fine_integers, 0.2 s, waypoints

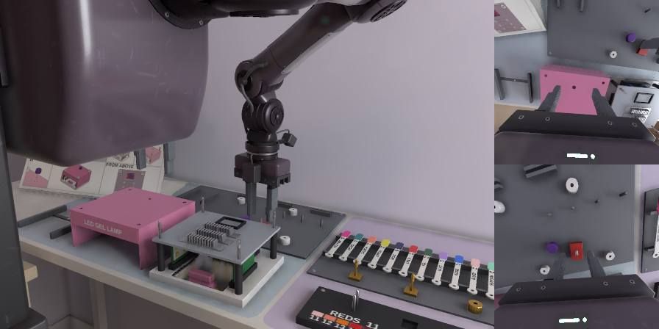R 474 16 42, 0 0 -100, -10 -100 0, 40. L 355 200 142, 0 0 -100, 11 -99 0, 61. Base. Camera -236 -415 375, 81 53 -27, 55 -83 1
47380,1578,4151,-31365,1496,-9,3999,35497,19976,14245,31352,1710,-38,6098,0,0,0

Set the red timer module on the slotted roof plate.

47410,1622,2169,-31375,1495,9,0,35486,19971,14251,31356,1710,-42,6098,-5,-5,3
